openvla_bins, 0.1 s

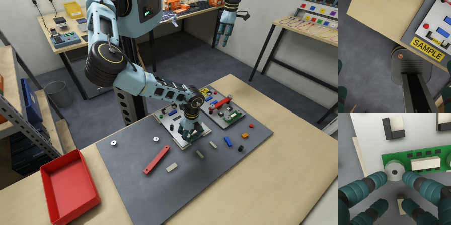R 93 104 755, 4 72 70, 90 -34 29, 16, tips 19 -16 131, 19 16 131, -19 16 131, -19 -16 131. L 286 -391 882, 1 66 75, -42 68 -60, 112, tips 19 66 131, 19 -66 131, -19 -66 131, -19 66 131. Base. Camera 716, -1 -66 -75

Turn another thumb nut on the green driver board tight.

130 126 130 128 98 95 28 128 130 128 128 124 127 128 125 127 128 131 127 128 128 128 128 128 128 255 128 128 128 128 128 128 128 128 128 128 128 128 128 128 128
